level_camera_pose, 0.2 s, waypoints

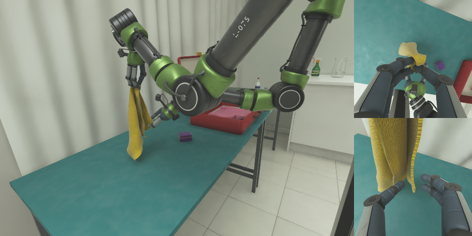R -121 287 790, -69 55 46, 36 -29 89, 34, tips 0 -26 145, 12 25 147, -12 25 147. L -170 116 765, -17 97 19, 44 -9 89, 0, tips 0 10 144, 12 -6 146, -12 -4 145. Base. Camera 473, -1 33 94, 100 4 0
R470572447431555546536471589034t500500500i500500500m500500500 L457529441483597519544491589000t500500500i500500500m500500500 B500500500

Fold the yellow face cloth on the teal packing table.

R468573449430555546536471589034t500500499i500501499 Lt500469480i500525485m500522487 B500501500
